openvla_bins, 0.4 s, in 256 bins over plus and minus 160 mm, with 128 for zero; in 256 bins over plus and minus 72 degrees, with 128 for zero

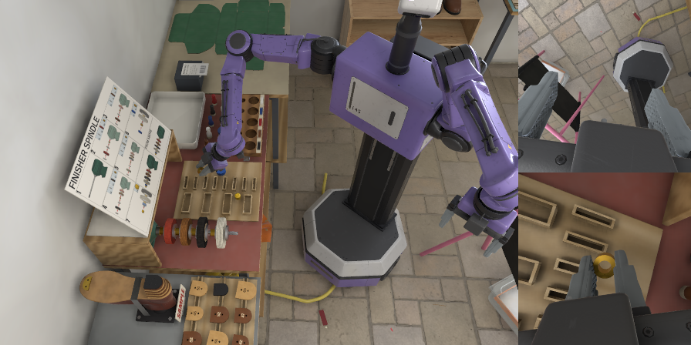R -210 -11 1583, -56 44 70, -38 -89 26, 22. L 451 135 929, 4 57 82, -73 -55 42, 94. Camera 1347, -4 -57 -82

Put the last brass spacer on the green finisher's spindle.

161 157 100 142 104 127 28 128 128 128 128 128 128 255
